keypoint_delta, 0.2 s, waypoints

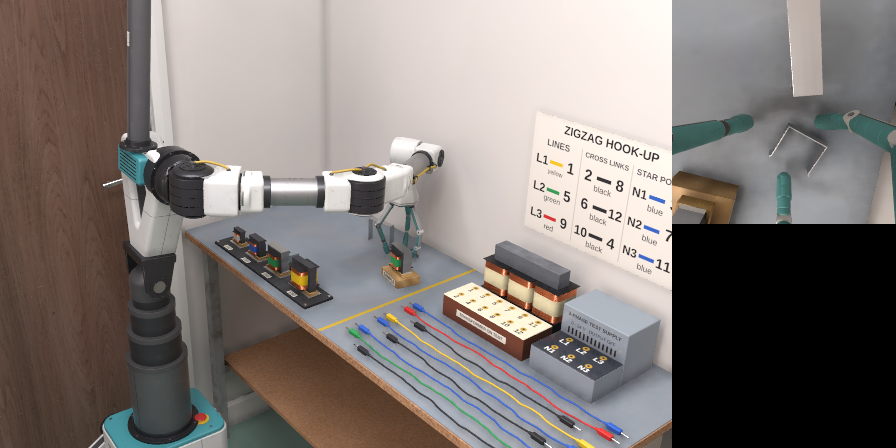R 188 1013 2039, -1 100 0, 98 0 19, 68, tips 0 -40 200, 35 20 200, -35 20 200. Base. Camera 1837, 0 42 91, 100 0 0

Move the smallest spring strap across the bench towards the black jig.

R499509499523501504479501496t500512500i489494500m511494500
